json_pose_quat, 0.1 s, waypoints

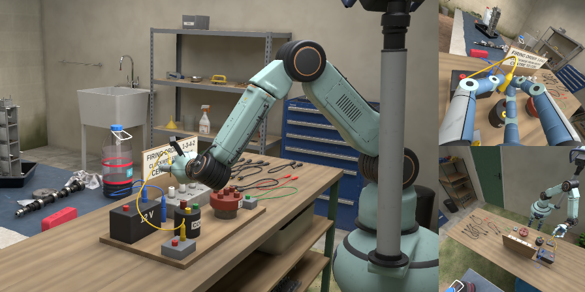R 544 201 1104, 83 -52 -20, -53 -85 0, 6, tips 0 -22 145, 5 1 147, -5 1 147. Base. Camera -249 1279 1491, 50 -83 -24, -85 -52 3
{"arm": {"position": [0.544, 0.201, 1.104], "rotation": [0.173, 0.745, -0.213, 0.608], "gripper": 0.006, "thumb": [0.000, -0.022, 0.145], "index": [0.005, 0.001, 0.147], "middle": [-0.005, 0.001, 0.147]}, "base": [0.000, 0.000, 0.000]}

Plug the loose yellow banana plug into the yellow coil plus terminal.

{"arm": {"position": [0.531, 0.165, 1.063], "rotation": [0.173, 0.709, -0.190, 0.656], "gripper": 0.021, "thumb": [0.000, -0.003, 0.135], "index": [-0.023, -0.013, 0.124], "middle": [0.022, -0.013, 0.124]}}
